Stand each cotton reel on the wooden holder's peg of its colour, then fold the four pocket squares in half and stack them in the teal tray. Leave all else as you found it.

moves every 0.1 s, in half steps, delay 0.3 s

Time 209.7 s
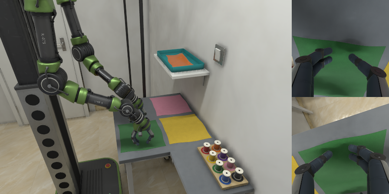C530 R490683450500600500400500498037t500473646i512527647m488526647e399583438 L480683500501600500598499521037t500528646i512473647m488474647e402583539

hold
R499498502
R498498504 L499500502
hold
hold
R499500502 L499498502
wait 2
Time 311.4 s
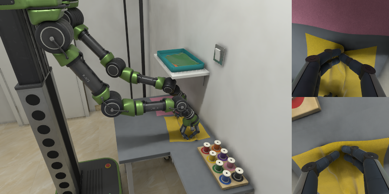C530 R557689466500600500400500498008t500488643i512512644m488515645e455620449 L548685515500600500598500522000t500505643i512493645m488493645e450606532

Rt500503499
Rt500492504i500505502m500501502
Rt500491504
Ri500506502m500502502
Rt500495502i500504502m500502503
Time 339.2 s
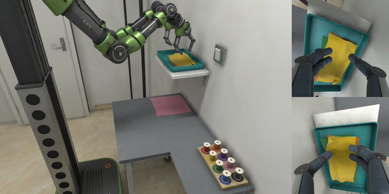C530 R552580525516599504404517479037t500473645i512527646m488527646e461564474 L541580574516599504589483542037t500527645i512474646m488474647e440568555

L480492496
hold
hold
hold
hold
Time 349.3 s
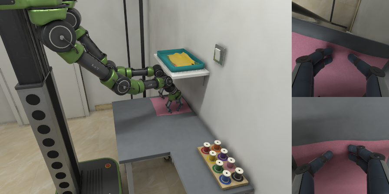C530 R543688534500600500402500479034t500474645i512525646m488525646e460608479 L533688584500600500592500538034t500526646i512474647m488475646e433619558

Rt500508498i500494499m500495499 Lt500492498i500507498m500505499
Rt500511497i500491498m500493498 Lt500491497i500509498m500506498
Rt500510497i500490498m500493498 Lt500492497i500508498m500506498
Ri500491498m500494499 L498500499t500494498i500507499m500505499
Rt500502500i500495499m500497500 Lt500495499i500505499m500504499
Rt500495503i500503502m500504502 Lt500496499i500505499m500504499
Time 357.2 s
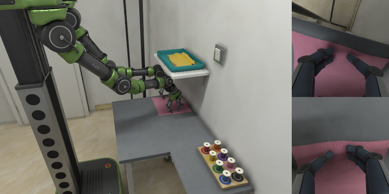C530 R543688535500600500402500479030t500476646i512522647m488522647e461608479 L533688584500600500592500538029t500523646i512477647m488477646e433619558

R499502497499498502500t500502500i500500501m500498500 L499502497498500506500t500499500i500501500m500502500
Rt500503499i500498499 L501502498t500497499i500503499
Rt500501500i500498500 Lt500492498i500506498m500505499
Rt500502500 L503502499t500488496i500509497m500507497
R502500496t500505499i500495499m500496499 L503502499t500491497i500507498m500506498
R502502496t500509497i500491498m500493498 L504500500t500499501i500501501m500501501
Rt500510496i500490497m500492497 L504498500t500504502i500498501
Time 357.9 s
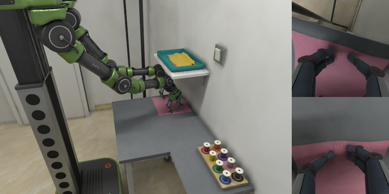C530 R543688535499600500402499479026t500478645i512522647m488520646e462607479 L533688584498600499592502538026t500523645i512480646m488480646e435618559

Ri500491497m500494498 L503498499t500505503i500497502m500497502
Rt500505499i500493498m500496499 Lt500502501i500500501m500500501
Rt500494504i500503503m500504503 Lt500497499i500503499m500503499
R498498499t500495503i500504502m500503502 Lt500492498i500507498m500507498
Rt500494503i500504502m500504502 Li500507498
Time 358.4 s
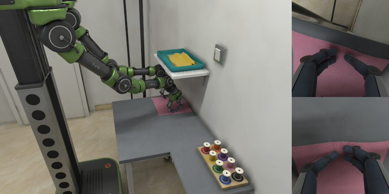C530 R544689534499600500402499479008t500488642i512514644m488513644e462607480 L534689584497600499592503538017t500517644i512483646m488484646e436617559

Ri500504501m500504501
Rt500496502i500504502 Lt500506503i500495502m500495502
Ri500504502 Lm500494502
Rt500496502m500503502 Lt500508503
Rm500501501 Li500496501
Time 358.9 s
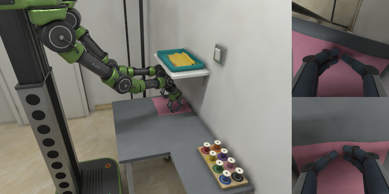C530 R544689534499600500402499479012t500485644i512514646m488514646e462607480 L534689584497600499592503538004t500510643i512489644m488489645e436617559

Rt500496501i500504501 Lt500505501
R498498499t500495501i500504501 L500498500t500505501
hold
Lt500505501
L498500499i500500501
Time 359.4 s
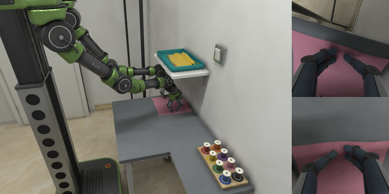C530 R544688534499600500402499479015t500484645i512516647m488516647e462607480 L534689584498600499592503538015t500516645i512484646m488484646e436617559

R499500497 Lt500503501i500501500
Rm500500499 Li500501500
hold
Rt500502499i500498499m500497499 Lt500499499i500502499m500502499
R501504498t500507497i500494498m500494498 L501504498501500498500t500492497i500507498m500506498
R503504499t500513495i500489496m500490497 Lt500485494i500512496m500511496
Rt500519492i500484494m500486495 L501504498t500481491i500515494m500515494
R501502498t500515493i500485495m500488496 Lt500485493i500514494
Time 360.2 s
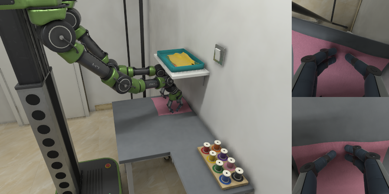C530 R544688535499600500402499479018t500482646i512518647m488516646e462607480 L534688584498600499592503538018t500519645i512484647m488484646e436617559

Rt500493504i500503503m500505503 Lt500492497i500508497m500508498
Rt500494504i500505503m500504503 Lt500511506i500493504m500493504
Rt500490506i500507504m500508504 Lt500505504i500498502m500497502
Ri500507503m500507503 Lt500509506i500491504m500492504
Rt500493503i500507503m500507503 Lt500506503i500491503m500493503
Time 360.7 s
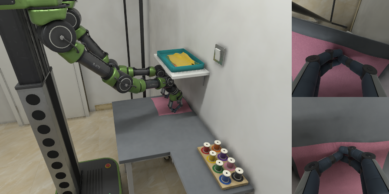C530 R544689535499600500402499479000t500496640i512505643m488505643e463606480 L535690584498600499592502538000t500503639i512496642m488496642e436617559

Rt500493502i500506502m500506502 Lt500506503m500495502
R499500497i500506502 L499498497t500506503i500494502m500496501
R499492497501500498500m500505501 L497490497t500506503m500496501
R499484497t500494501i500508502m500508501 L498484495501500498500t500509503i500493502m500494501
R499480497t500495501i500508501 L500480496t500509502i500495501m500497500
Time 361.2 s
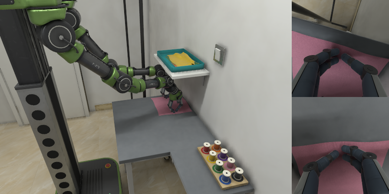C530 R544688535499600500402499479007t500487645i512511646m488511646e463606480 L535689584499600499592502538004t500511644i512489646m488490646e436617559

R498478499t500492500i500509500m500508500 L499478497t500508500i500493500m500493500
Rt500488499i500511499m500511499 Lt500513499i500487499m500486500
Rt500495499i500504499m500504499 Lt500503498i500496499m500494500
Rt500490499i500509499m500510499 Lt500509499i500490499m500489500
Rt500485500i500515500m500515500 Lt500514500i500486500m500485500
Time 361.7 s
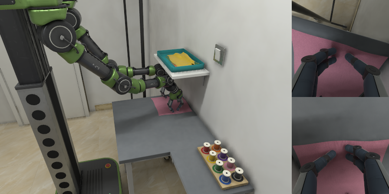C530 R545686535500600500402500479023t500480646i512520648m488520647e461607479 L535687584499600500592501538020t500520647i512482648m488484647e435618559

Rt500483500i500517500m500517500 Lt500521500i500479500m500478500
L499496497i500483500
hold
hold
hold
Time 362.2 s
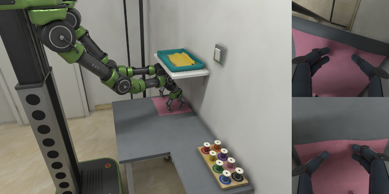C530 R545686535500600500402500479058t500462646i512537647m488537647e461608479 L535686584499600500592501538057t500538646i512464647m488464647e435618559

L498500499
R499502497 L498504499
R499508497 L498508499
R499512497 L498512499
R496512498 L498512499
R498512499 L499512497
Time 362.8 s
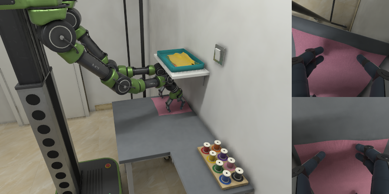C530 R545686535500600500402500479069t500456645i512543647m488542647e461608479 L535686584499600500592501538076t500547646i512454647m488454647e435618559

R496510498 L499510497
hold
hold
hold
hold
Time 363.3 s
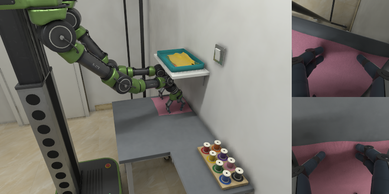C530 R545688535500600500402500479069t500456645i512543647m488542647e462607480 L535688584499600500592501538076t500547646i512454647m488454647e435618559

Rt500503500i500498500m500498500 Lt500498500i500502500m500502500
Rt500506500i500496500m500495500 Lt500493500i500505500m500505500
Rt500502500i500498500m500498500 Lt500489499i500509500m500508500
Rt500505500i500495500m500495500 Lt500489499i500509500m500509500
Rt500507499i500492499m500493499 Lt500489498i500510499m500510499
Rm500494499 Lt500494499i500508499
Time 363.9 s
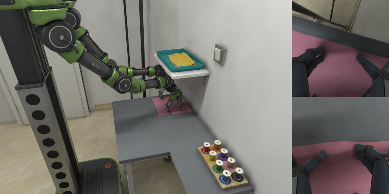C530 R545688535500600500402500479065t500460645i512542647m488540647e462606480 L535689584499600500592501538072t500544646i512456647m488455647e435618559

R501500498t500510498i500489499m500491499 Lt500497500
Rt500507499 Lt500503501i500500501m500500501
Rt500504500i500494500 Lt500508502i500496501m500496501
Ri500495501 Lt500508501i500495501m500495501
Rm500499501 Li500494500m500495500
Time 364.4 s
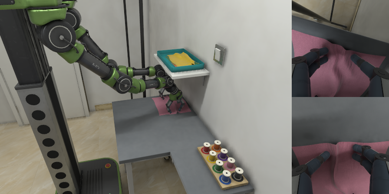C530 R545689535500600500402500479048t500469644i512535646m488533646e462606480 L535689584499600500592501538051t500533644i512465646m488464646e435618559

Rt500499501 L498500499t500503500i500494500m500495500
hold
Li500496500
Rt500499500i500497500 Lt500497500i500502500m500502500
Rt500497500i500499500m500502500 Lt500494500i500506500m500505500
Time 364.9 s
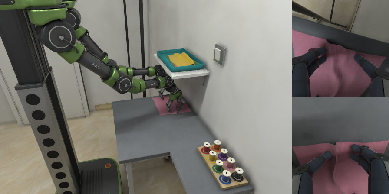C530 R545688535500600500402500479044t500470645i512532647m488529646e462606480 L535689584499600500592501538064t500541646i512459646m488460647e436618559

Rt500495500i500502500m500505500 Lt500490498i500509499m500508499
Rt500495500 Lt500490498i500509499m500509499
Ri500503500m500504500 Lt500494499
Li500504500m500505500
Ri500503500 Lt500500501
hold
Ri500503500
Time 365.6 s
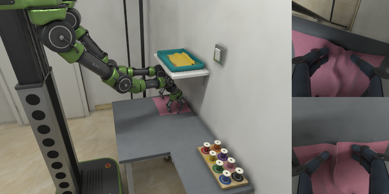C530 R545688535500600500402500479051t500465645i512533646m488533646e463606480 L535689584499600499592501538047t500531644i512467646m488466646e435618559

Rm500502500
hold
Ri500503501 Lt500501501i500500501
hold
R498500499t500502500i500499500m500499500 Lt500498500i500503500m500504500
R500500500t500506500i500496500m500495500 L498498499502502501500t500494498i500506499m500506499
R502500501t500511498i500492499m500491499 Lt500491498i500509499m500508499
R504500500t500511498i500491499m500491499 L498498499t500490498i500509499m500508499
R508498501t500509498i500490499m500490499 L498498499500500500500t500492499i500507499m500507499
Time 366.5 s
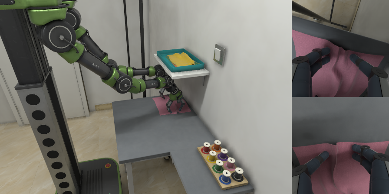C530 R545688535500600500402500479052t500465645i512534646m488534646e462606480 L535689584499600500592501538043t500530645i512469646m488470646e435618559

R509498499t500507499i500490499m500492499 L496498498i500506499m500506499
R509498499t500504500m500495500 Lt500496500m500505500
R506498500t500496502i500502501m500502501 Lt500499500i500503500
R506498500498500499500t500499502i500499501m500500501 L496498498t500498500i500502500
R506498500t500504500i500496500m500496500 Lt500500501i500501501
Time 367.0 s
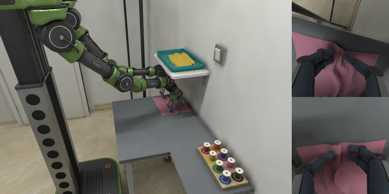C530 R546689535500600500402500479028t500479643i512526645m488523645e464605481 L535689584499600500593501537021t500518643i512480645m488480645e435618559

Rt500510498i500492499m500493499 Lt500499500i500502500m500501500
R504500500t500509497i500491498m500493498 Lm500501500
Rt500507498i500492498m500494498 Lt500500501i500501500
R503498499i500494499m500496499 Lt500501501i500499501m500500501
Rt500501501i500497500m500498500 Lt500502501m500499501
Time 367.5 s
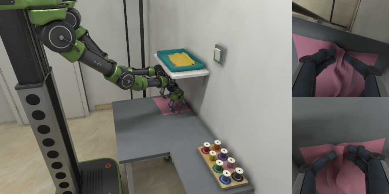C530 R547689535500600499402499479020t500483643i512523646m488518645e466602482 L534689584499600500593501538017t500517644i512483645m488483645e435618559

Rt500498502i500500501m500500501
Rt500497502 Lt500501501
Ri500501501m500501501 Lt500501501
Rt500498501i500501501
Rt500498501m500501501
R497498497
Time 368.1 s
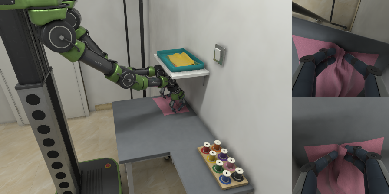C530 R548689536500600499402500479014t500486644i512517645m488515645e467601483 L534689584499600500593501538019t500518645i512482646m488482646e435618559

R495498496
hold
hold
hold
Rt500499501i500501501
hold
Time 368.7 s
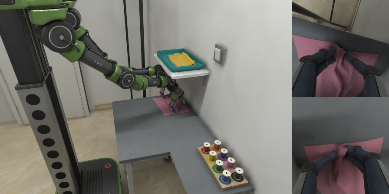C530 R548689535500600499402500479016t500484645i512518646m488516646e467601483 L534689584499600500593501538019t500518645i512482646m488482646e435618559

hold
Ri500501500
Lt500499500i500501500m500501500
R495500496i500501500 L496498498t500495498i500503499m500504499
R493500495i500499500m500501500 Lt500492497i500506498m500506498
R492500494t500504499i500497500m500498500 L494498498t500491497i500507498m500507498
R490500494t500508497i500494498m500495498 L493498497
R489500495t500511496i500493498m500492498 Lt500496498i500504499m500504499
R491498496i500493498m500493498 L493498497t500497499i500504499m500504499
R493496497t500506498 Lm500503500
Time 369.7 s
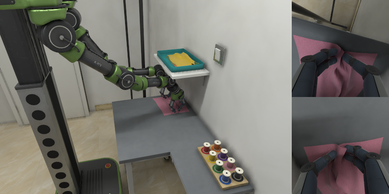C530 R548688535500600499402500479016t500483645i512517646m488516646e466602482 L534689584499600500593501538008t500512643i512487645m488487645e435618559

R494496498t500504499i500496499m500496499 Lt500498500
Rm500496499 Lm500502500
Rt500504499 Lt500497500i500503500
Ri500497499m500496499 Lm500503499
Lt500496499
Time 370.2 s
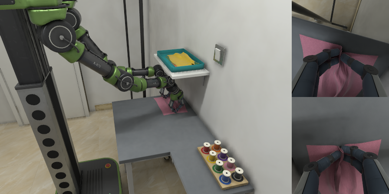C530 R546689535500600499402500479000t500493642i512510644m488510645e464604481 L533689584499600500593501538000t500508642i512491644m488491644e434619558

Rt500504498 Li500504499m500504499
Ri500496499m500495498
Li500505499
R497494497 L498494499t500495499m500504499
R495490496m500495499 L498488499i500505498
R493482497 L499482497t500495498m500505499
R493478497 L499478497t500494498i500506498
R493474497t500505498 L499476497501500498500m500506498
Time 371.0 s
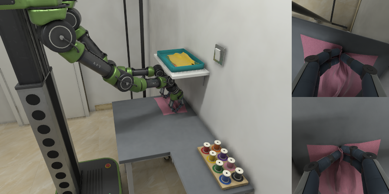C530 R546688535500600499402500479000t500493643i512509645m488510645e464604481 L533688584499600500593501538000t500508643i512491646m488491645e434619558

R493474497 L501474498
R494478498 L500478500m500506498
R494482498 L500482500
Lt500493497i500507497
hold
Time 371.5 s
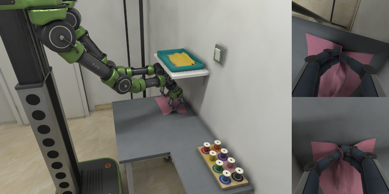C530 R545685535500600499402500479000t500493643i512509645m488509645e462607479 L533685584499600500593500538000t500508644i512491646m488491646e433619558

hold
L499496497
hold
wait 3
L498498499
hold
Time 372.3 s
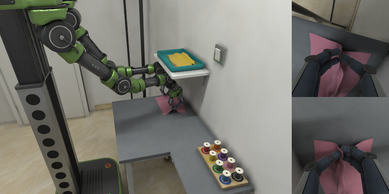C530 R545683535500600499402500479000t500493643i512509645m488509645e461608479 L533683584500600500593500538000t500508644i512491646m488492646e433619558

hold
R497498497 L497498497
R494498493 L494498493
R490496487 L490496487
R484496480 L486496481500498500500
R479496474 L482496475
R474496469 L479496472
R473496467 L476496468500498500500
R469496465 L473496467
R465496464 L469494465500496500500
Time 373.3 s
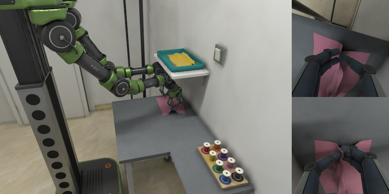C530 R543683532500600499402500479000t500493643i512509645m488509645e458611477 L532683582500600500592500538000t500508644i512491646m488492646e431620557

R464494463 L464496463
R461494464 L461492464
R458492465 L458492465500498500500
R454490470 L454490470
R451488473 L453488474500496500500
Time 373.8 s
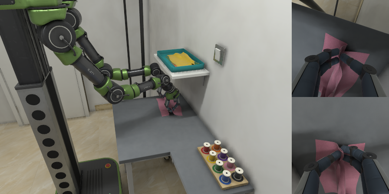C530 R537682526500600499402500479000t500493643i512509645m488509645e451617470 L527682575500600500592500540000t500508644i512491646m488492646e425623554

R450484479 L450484479
R449480483 L449478481
R452472486 L450472485500498500500
R452468486 L452468486
R455462488 L455462488500498500500
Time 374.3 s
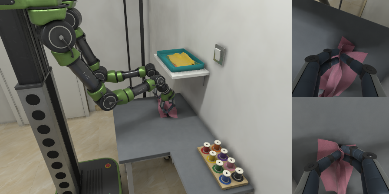C530 R530680521500600500402500479000t500493643i512509645m488509645e443623464 L519681570500600500591500541000t500508644i512491646m488492646e416627552

R459458489 L459458489
R461456490 L461456490500498500500
R463454491 L463454491
R463452491 L464452492500498500500
R464448492 L464448492
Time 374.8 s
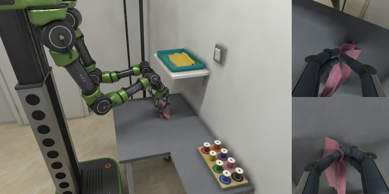C530 R520674518500600499402500479000t500493643i512509645m488509646e436626460 L509674567500600500590500543000t500508644i512491646m488492646e408629550

R466444492 L468442493501498503500
R468440493 L468440493501498503500
R472436495 L473436493
R474434494 L474436494500498500500
R476434494 L476434494
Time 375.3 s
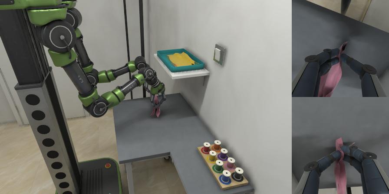C530 R513665516500600499402500479000t500493643i512509645m488509646e432627457 L503665566500600500590500544000t500508644i512491646m488492646e403630550

R478434495 L478434495500498500500
R480430496 L481430494500498500500
R482426497 L483426495
R486422496 L486422496
R488422497 L488420497
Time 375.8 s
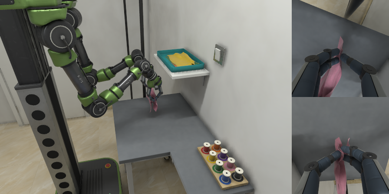C530 R509654515500600499402500479000t500493643i512509645m488509646e431627458 L498654565500600501590500545000t500508644i512491646m488492646e403630549

R490426498 L491424496
R492432499 L493432497
R493448497500500500500 L493448497
R494462498 L494462498
R496478498
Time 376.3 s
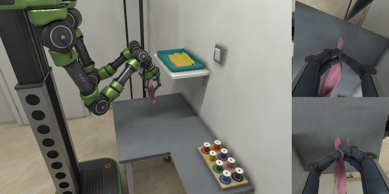C530 R506638515500600500402500479000t500493643i512509645m488509646e434626461 L496638564500600501589500545000t500508644i512491646m488492646e407629550

hold
L498494499
hold
hold
hold
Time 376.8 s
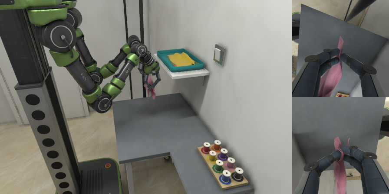C530 R505631515500600500402500479000t500493643i512509645m488509646e437625463 L495631564500600501589500545000t500508644i512491646m488492646e411628550

hold
hold
R496490498e500492500 L498492499e502492501
R496480498e500480500 L498480499e502480501
R498464499e500466500 L498464499e502464501
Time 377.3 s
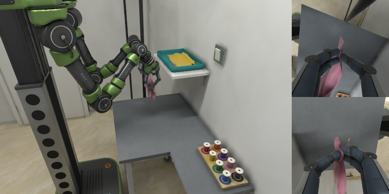C530 R505630515500600499402500479000t500493643i512509645m488509646e437625463 L495630564500600501589500545000t500508644i512491646m488492646e411628550

R499450497e502452501 L499450497e502452501
R499438497e504444502 L497438497e506444500
R499432497e505440504 L497432497e508440501
R498432499e505440504 L498430499e508440501
R498434499e503440503 L498434499e506440500
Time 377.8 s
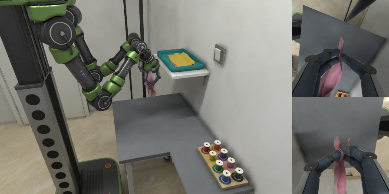C530 R505626515500600499402500479000t500493643i512509645m488509646e437621463 L495626564500600501589500545000t500508644i512491646m488492646e412624550

R498438499e502440501 L498438499e504440502
R498438499e502440501 L498440499e502440501
R498440499e502440501 L496440498e502440501
R498442499e500442500 L496442498e500442500
R496442498e500442500 L496442498e500442500
